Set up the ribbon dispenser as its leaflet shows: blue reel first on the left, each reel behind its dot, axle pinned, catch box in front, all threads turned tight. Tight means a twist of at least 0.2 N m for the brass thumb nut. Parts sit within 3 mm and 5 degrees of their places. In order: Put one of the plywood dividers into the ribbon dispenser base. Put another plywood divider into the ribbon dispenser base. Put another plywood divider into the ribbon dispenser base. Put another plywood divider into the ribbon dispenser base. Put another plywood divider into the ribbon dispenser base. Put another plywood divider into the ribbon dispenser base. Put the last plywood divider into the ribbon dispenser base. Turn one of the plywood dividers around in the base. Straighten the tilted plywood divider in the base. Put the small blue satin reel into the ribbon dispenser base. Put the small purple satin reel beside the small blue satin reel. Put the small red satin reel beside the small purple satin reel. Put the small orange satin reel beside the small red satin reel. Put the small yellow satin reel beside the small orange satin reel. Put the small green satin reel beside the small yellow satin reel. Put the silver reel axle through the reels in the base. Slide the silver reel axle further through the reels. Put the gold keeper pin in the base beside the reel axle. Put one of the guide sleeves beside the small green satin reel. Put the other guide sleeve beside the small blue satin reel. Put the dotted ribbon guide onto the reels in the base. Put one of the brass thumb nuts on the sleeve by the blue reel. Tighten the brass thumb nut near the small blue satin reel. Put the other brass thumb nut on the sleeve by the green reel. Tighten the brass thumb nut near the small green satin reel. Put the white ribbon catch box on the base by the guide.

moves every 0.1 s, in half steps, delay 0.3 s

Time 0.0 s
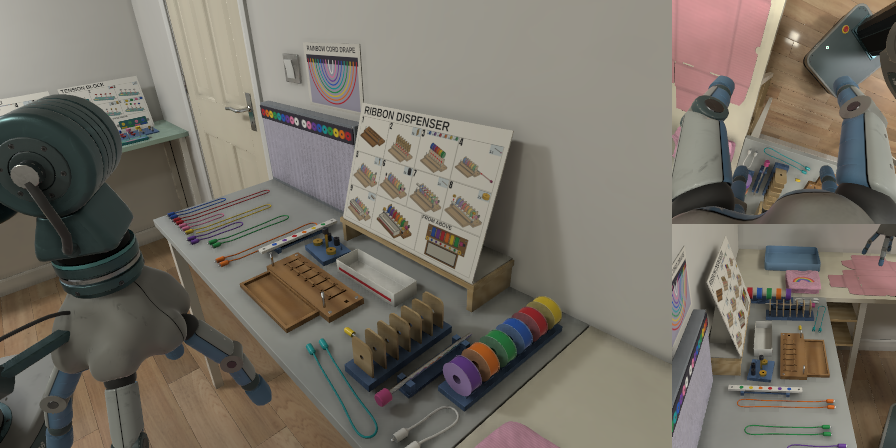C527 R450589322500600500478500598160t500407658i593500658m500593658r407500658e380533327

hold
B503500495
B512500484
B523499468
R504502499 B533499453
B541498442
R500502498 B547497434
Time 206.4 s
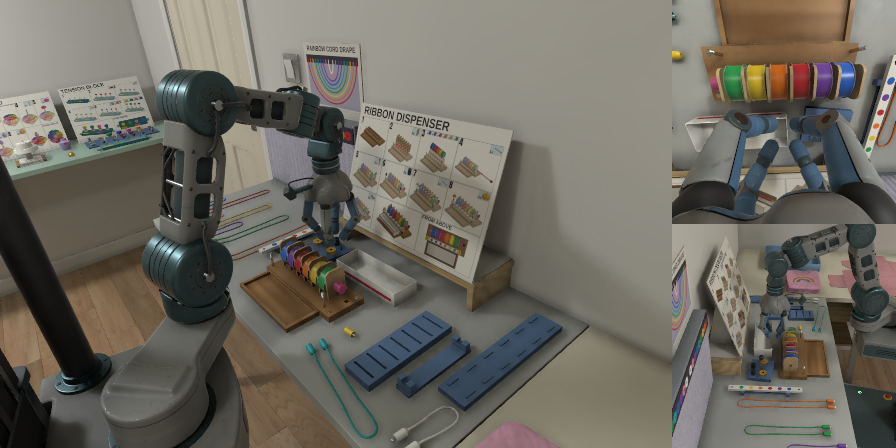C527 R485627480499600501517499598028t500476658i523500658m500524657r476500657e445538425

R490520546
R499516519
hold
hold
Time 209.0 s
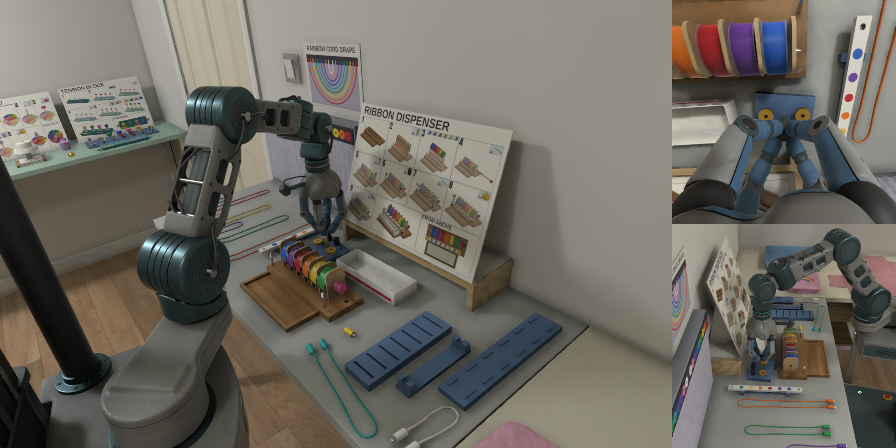C527 R481636499500600500518500598011t500486658i514500658m500516657r483500658e448546440

hold
hold
hold
R500480500
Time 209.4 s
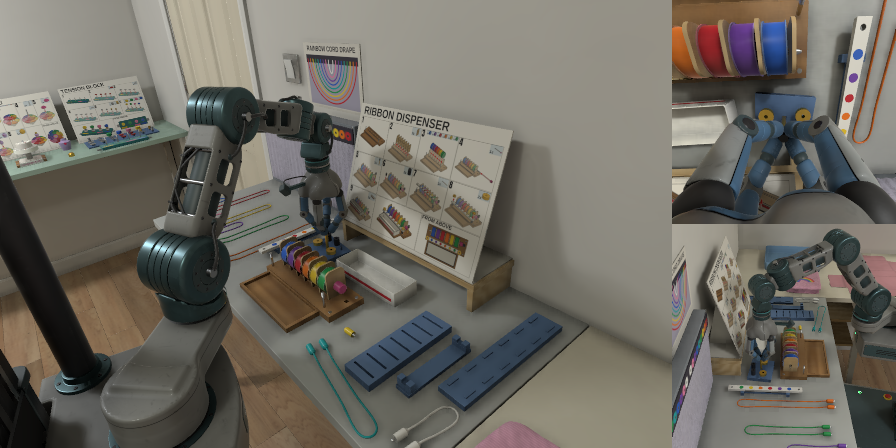C527 R481636499500600500518500598011t500486657i513500657m500516657r484500657e448546440

R502458496
R511442485
R525440467
R548460437500498500500
R564482409e510478450
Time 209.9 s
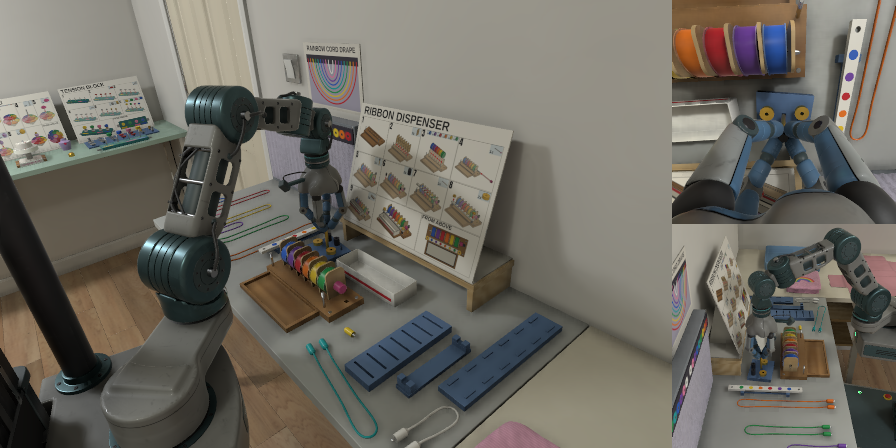C527 R481631498500600500518500598011t500486657i513500657m500516657r484500657e447544437

R566494393t500509496i485500492m500485492r514500493
R554494386498498499500t500510495i483500491m500483491r516500492
R537494379t500512494i482500490m500482490r518500491
R517494375498498499500
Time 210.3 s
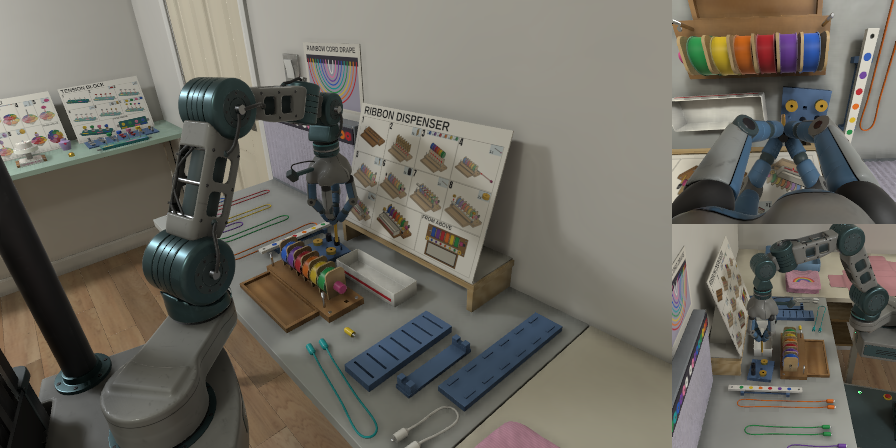C527 R492623484500600501517499598011t500486657i513500657m500516657r484500657e449539427

R497496376500498500500r518500490
R485500379t500511494
R483520404497498501500
R486542436
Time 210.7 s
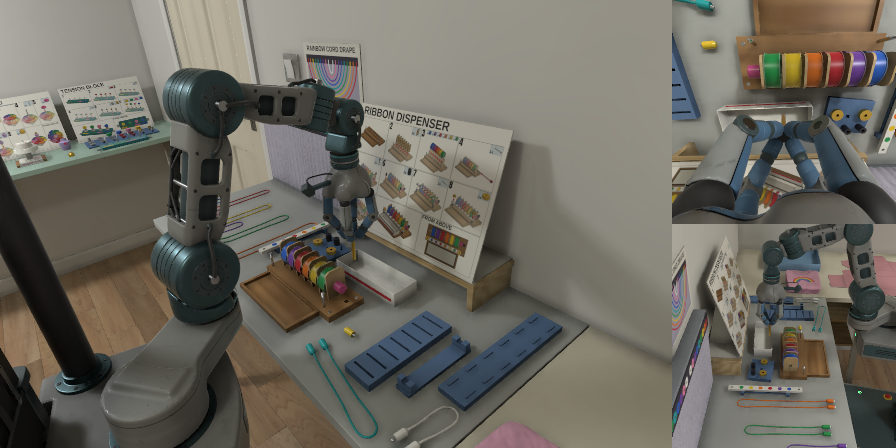C527 R498622459500600501516499599010t500486657i513500657m500515657r484500657e444534412

R483546467
R478534485
R483516495
Rt500507496i487500493m500487493r512500493
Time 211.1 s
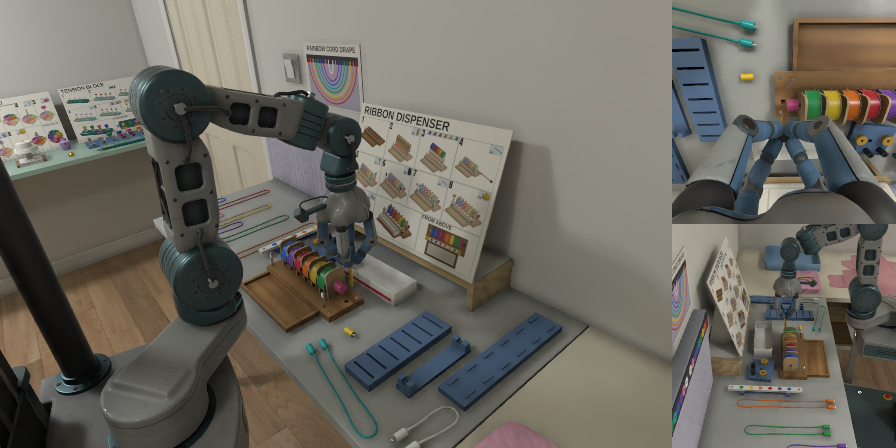C527 R495628441500600501515499599010t500486657i513500657m500515657r484500657e439533405

R500500500
hold
Rr513500494
hold
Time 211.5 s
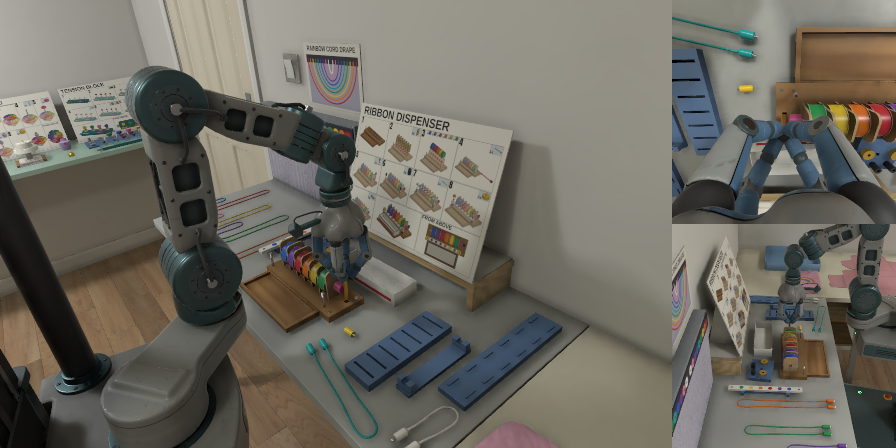C527 R492631440500600500515500599010t500486657i513500657m500516657r484500657e438533405

hold
R497506501503500499500
R497512501505498498500
R497514501
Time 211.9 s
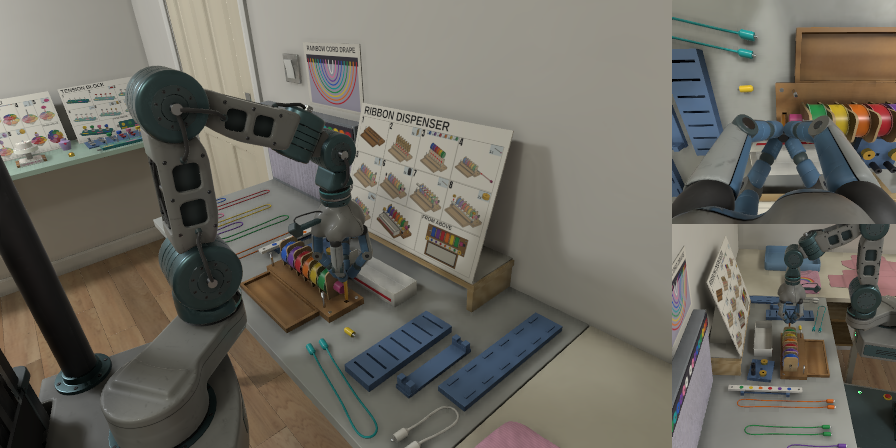C527 R492631440500600500515500599010t500486657i513500657m500515657r483500657e439533405

R498514499502500501500
R500516500
R500518500
R500512500
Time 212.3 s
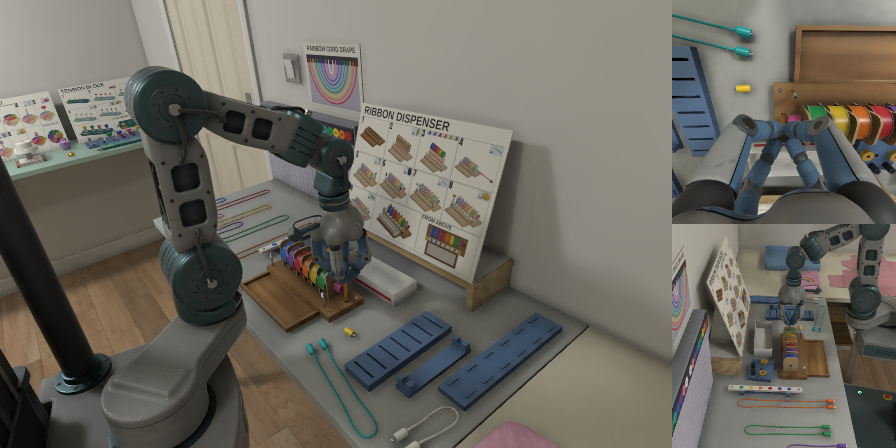C527 R492633440501600502514498599010t500486657i513500657m500515657r484500657e439533405

hold
hold
Rt500504499i493500497m500493497r507500497
Rt500501500i499500500m500499500r501500500
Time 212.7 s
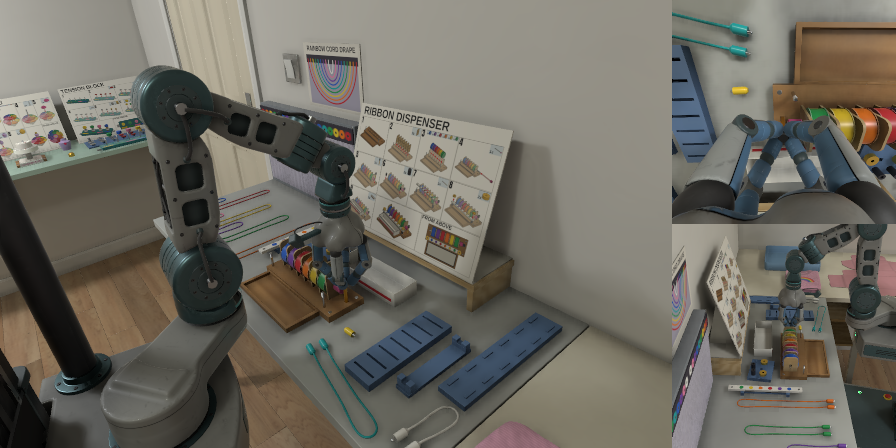C527 R492636440500600503514497599010t500486657i513500657m500516657r484500657e440533406

Rt500498500i502500500m500502500r498500500
Rt500496500i504500500m500504500r496500500
Rt500495499i505500499m500505499r495500499
hold
Rt500497500i505500500m500502500r499500500
Ri503500500
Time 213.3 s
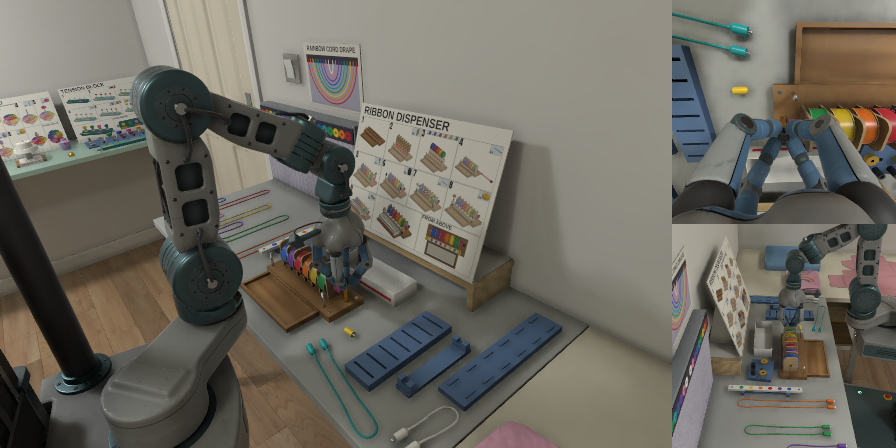C527 R492636440500600503514497599018t500482657i517500658m500519657r480500658e440533406

R500488500
R500468500
R499450508500502500500
R496440524498504499500e476500501
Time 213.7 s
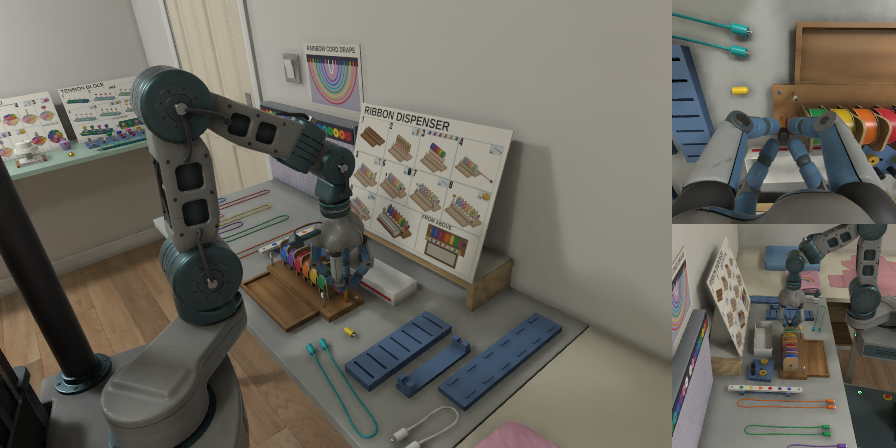C527 R492636440500600503514497599023t500479657i521500657m500521657r479500657e440533405

R491456557499510497500e488500519
R486486596499518497500e510504543
R482512622498522495500
R480522632498522495500
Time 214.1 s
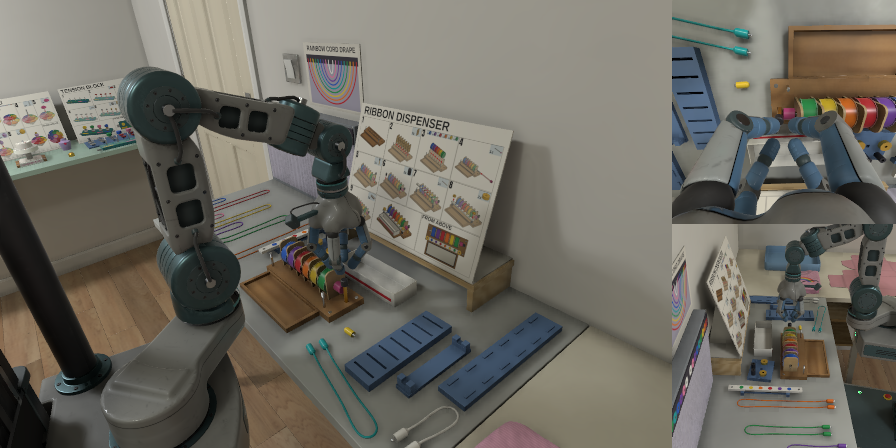C527 R491625446502600502518498598023t500479657i521500657m500521657r479500657e436533406

R479520634500524494500
R482520633500524494500
R480520632500524494500
R480520632500524494500
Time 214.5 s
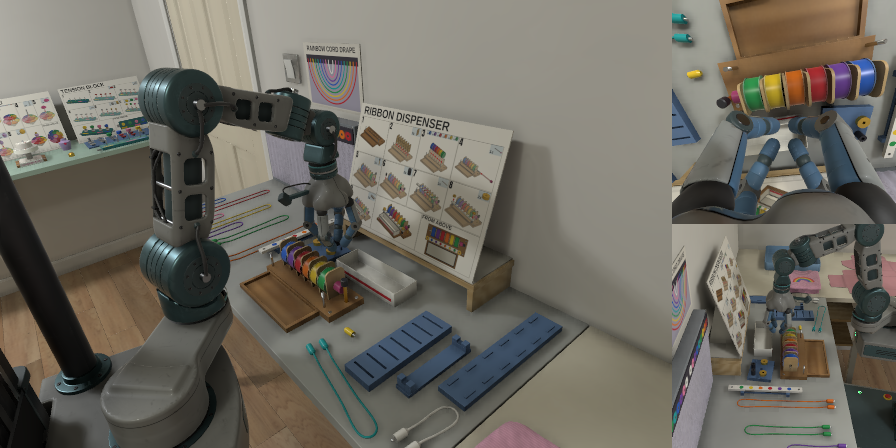C527 R487628472505600500534499594023t500479657i521500657m500521657r479500657e441536421

R482524622500522494500
R486532607500518496500
R490540576502512496500
R496544535
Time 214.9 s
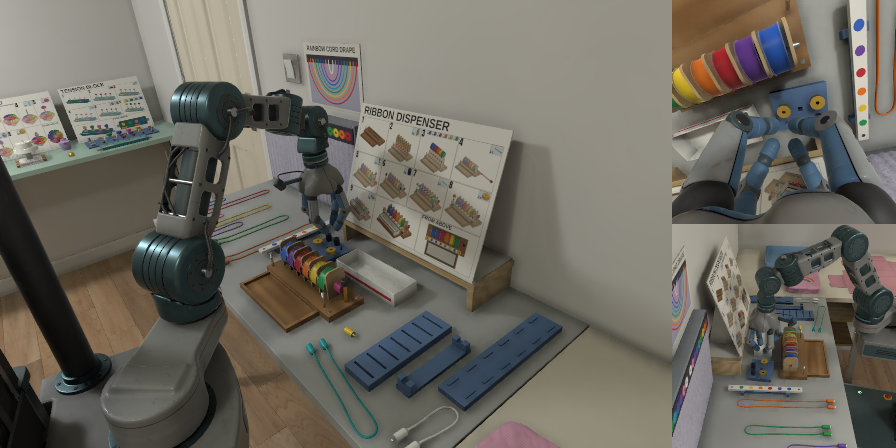C527 R483632499509600497549499587023t500479657i521500657m500521657r479500657e444546441

R501534509503502499500
R503518499
hold
hold
